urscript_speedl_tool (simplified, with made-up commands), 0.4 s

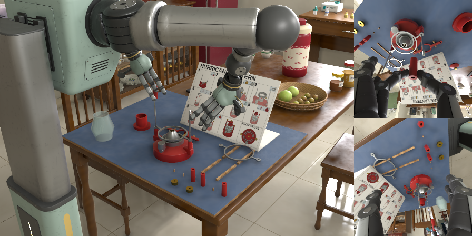R 130 597 1209, -19 92 33, -87 0 -49, 126, tips 0 -76 145, 23 75 146, 0 74 146, -23 101 130. L -103 573 1437, 43 90 9, -23 1 97, 11, tips 0 16 144, 23 -78 145, 0 -13 146, -23 -77 145. Base. Camera 863, -1 44 90, 100 3 0

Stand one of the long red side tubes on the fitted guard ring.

right: speedl(in_tool([0.000, 0.000, 0.000, 0.00, 0.00, 0.00]), a=5)
right: rq_move(0)
right: set_thumb([0.000, 0.000, 0.000])
right: set_index([0.000, 0.000, 0.000])
right: set_middle([0.000, 0.000, 0.000])
right: set_ring([0.000, 0.000, 0.000])
left: speedl(in_tool([0.003, 0.056, -0.008, -0.08, 0.01, -0.18]), a=5)
left: rq_move(255)
left: set_thumb([0.000, 0.000, 0.000])
left: set_index([0.000, 0.000, 0.000])
left: set_middle([0.000, 0.000, 0.000])
left: set_ring([0.000, 0.000, 0.000])
set_base([0.000, 0.000, 0.000])
